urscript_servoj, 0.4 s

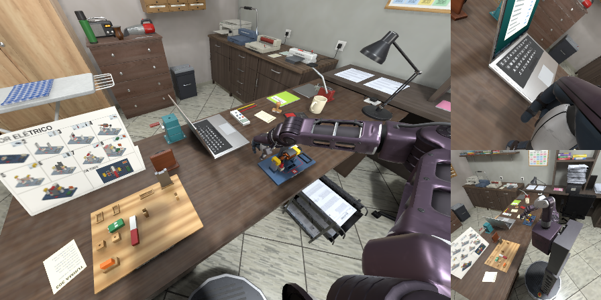R joints 99 64 -115 109 66 -41 38, 513 -235 154, -1 0 -100, 94 33 -1, 15, tips 13 20 105, 12 59 105, 5 36 62, -8 34 55, -18 33 50. Torso joints 659. Base. Head -13 46. Camera 129 -20 612, 68 -15 -72, -22 -98 0
servoj([1.7279, 1.1187, -2.0110, 1.8980, 1.1452, -0.7164, 0.6595])
rq_move(209)
set_thumb([0.013, 0.020, 0.105])
set_index([0.012, 0.059, 0.105])
set_middle([0.005, 0.036, 0.062])
set_ring([-0.008, 0.034, 0.055])
set_little([-0.018, 0.033, 0.050])
set_torso([0.659])
set_base([0.000, 0.000, 0.0000])
set_head([-0.2189, 0.7994])

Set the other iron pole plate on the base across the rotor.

servoj([1.6848, 0.9576, -1.9437, 2.1327, 0.8933, -0.9273, 1.1005])
set_index([0.013, 0.058, 0.105])
set_little([-0.018, 0.033, 0.049])
